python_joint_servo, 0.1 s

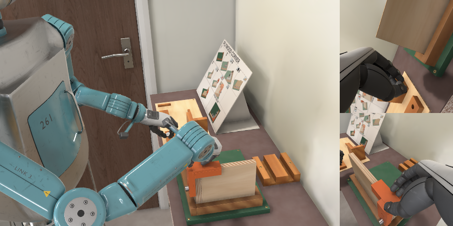R joints 53 9 -53 77 68 -67 13, 462 76 190, -42 32 -85, 70 71 -8, 24, tips 15 27 124, 21 66 125, 4 66 125. L joints -25 32 -13 132 -27 -68 36, 327 345 94, 15 43 -89, -98 -8 -20, 6, tips 16 -36 124, 20 -57 125, 3 -57 125. Torso joints 406. Base. Camera 573 -737 816, -18 85 -50, 98 17 -8
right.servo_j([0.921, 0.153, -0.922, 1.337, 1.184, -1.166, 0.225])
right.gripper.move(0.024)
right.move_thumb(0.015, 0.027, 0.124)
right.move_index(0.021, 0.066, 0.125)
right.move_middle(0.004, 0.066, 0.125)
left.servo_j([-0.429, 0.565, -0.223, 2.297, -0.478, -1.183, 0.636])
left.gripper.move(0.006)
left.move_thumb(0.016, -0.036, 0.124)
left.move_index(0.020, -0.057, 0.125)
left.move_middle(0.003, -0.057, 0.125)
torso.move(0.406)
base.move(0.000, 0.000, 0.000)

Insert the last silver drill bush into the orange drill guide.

right.servo_j([0.921, 0.152, -0.923, 1.332, 1.184, -1.165, 0.224])
right.gripper.move(0.025)
right.move_thumb(0.015, 0.028, 0.125)
right.move_index(0.021, 0.067, 0.125)
right.move_middle(0.004, 0.068, 0.126)
left.servo_j([-0.372, 0.447, -0.396, 2.255, -0.778, -1.219, 0.581])
left.gripper.move(0.000)
left.move_thumb(0.017, -0.056, 0.116)
left.move_index(0.020, -0.042, 0.119)
left.move_middle(0.004, -0.049, 0.121)
